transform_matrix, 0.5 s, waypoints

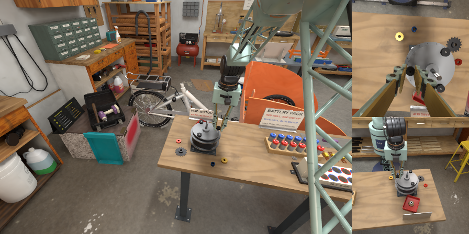R 771 260 163, 0 0 -100, -8 100 0, 23. Base. Camera 61 241 732, 74 29 -60, 36 -93 0
matrix: -0.997 -0.081 -0.003 0.771 -0.081 0.997 0.002 0.260 0.003 0.002 -1.000 0.163; gripper: 0.023
base: 0.000 0.000 0.000

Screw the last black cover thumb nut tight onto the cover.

matrix: -0.997 -0.081 -0.002 0.771 -0.081 0.997 0.002 0.260 0.002 0.002 -1.000 0.145; gripper: 0.001
